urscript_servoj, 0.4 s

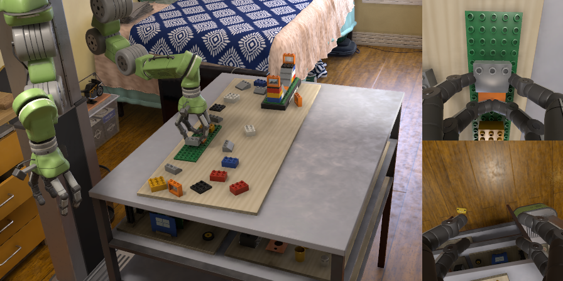R joints 49 4 90 22 113 156 -105, 387 -552 181, 0 0 -100, -98 19 0, 66, tips 18 -41 146, 18 41 146, -18 41 146, -18 -41 146. L joints -20 -32 94 43 50 -134 74, 438 69 57, -1 0 -100, -100 -8 1, 40, tips 19 27 146, 18 -29 146, -18 -5 139, -18 5 139. Torso joints 767. Base. Camera 1242 -1357 923, -41 78 -48, 90 43 -7
servoj([0.8593, 0.0673, 1.5760, 0.3779, 1.9777, 2.7196, -1.8337]) # right
rq_move(121) # right
set_thumb([0.018, -0.041, 0.146]) # right
set_index([0.018, 0.041, 0.146]) # right
set_middle([-0.018, 0.041, 0.146]) # right
set_ring([-0.018, -0.041, 0.146]) # right
servoj([-0.3411, -0.5595, 1.6404, 0.7567, 0.8664, -2.3327, 1.2860]) # left
rq_move(174) # left
set_thumb([0.019, 0.027, 0.146]) # left
set_index([0.018, -0.029, 0.146]) # left
set_middle([-0.018, -0.005, 0.139]) # left
set_ring([-0.018, 0.005, 0.139]) # left
set_torso([0.767])
set_base([0.000, 0.000, 0.0000])

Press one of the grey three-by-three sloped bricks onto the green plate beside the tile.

servoj([0.8592, 0.0725, 1.5874, 0.3615, 1.9775, 2.7199, -1.8338]) # right
servoj([-0.3429, -0.5525, 1.6193, 0.7676, 0.8625, -2.3271, 1.2840]) # left
rq_move(204) # left
set_thumb([0.019, -0.012, 0.127]) # left
set_index([0.018, 0.024, 0.116]) # left
set_middle([-0.018, 0.019, 0.122]) # left
set_ring([-0.018, -0.019, 0.122]) # left
set_torso([0.764])
set_base([0.000, 0.000, -0.0002])
